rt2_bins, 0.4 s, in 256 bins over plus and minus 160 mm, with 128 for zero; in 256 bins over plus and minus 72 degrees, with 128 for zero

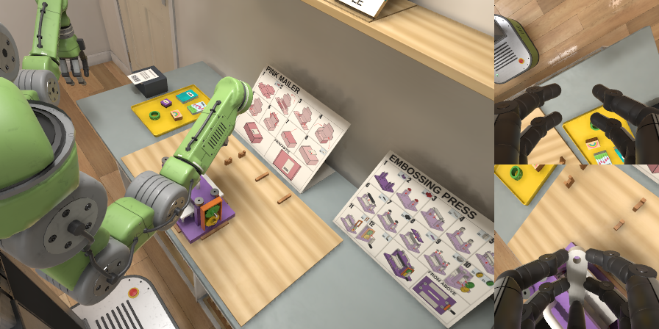R 524 100 213, 2 43 -90, 69 -66 -30, 16, tips 19 -15 145, 18 17 146, -18 15 145, -18 -15 145. L 301 555 248, 0 -1 -100, 50 87 -1, 34, tips 19 25 147, 18 -25 147, -18 -25 147, -18 25 146. Base. Camera 120 -494 895, 47 48 -74, 78 -62 9

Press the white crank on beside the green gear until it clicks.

0 123 54 135 155 114 143 252 128 128 128 128 128 128 128 128 128 128 128 128 128 128 128 128 128 128 186 128 128 128 128 128 128 128 128 128 128 128 128 128 128 128
